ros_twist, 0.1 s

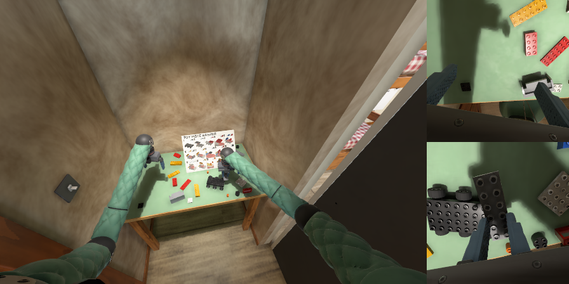R 793 -6 91, 0 0 -100, 21 -98 0, 25. L 717 456 212, 0 0 -100, 0 -100 0, 110. Base. Head 6 39. Camera 150 13 920, 77 8 -63, 11 -99 0

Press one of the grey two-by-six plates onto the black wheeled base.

right_twist: {linear: {x: 0.005, y: 0.108, z: -0.001}, angular: {x: -0.06, y: -0.01, z: 1.40}}
right_gripper: {position: 0.001}
left_twist: {linear: {x: 0.000, y: 0.000, z: 0.000}, angular: {x: 0.00, y: 0.00, z: 0.00}}
left_gripper: {position: 0.110}
cmd_vel: {linear: {x: 0.000, y: 0.000}, angular: {z: 0.00}}
head: {pan: 0.00, tilt: 0.00}
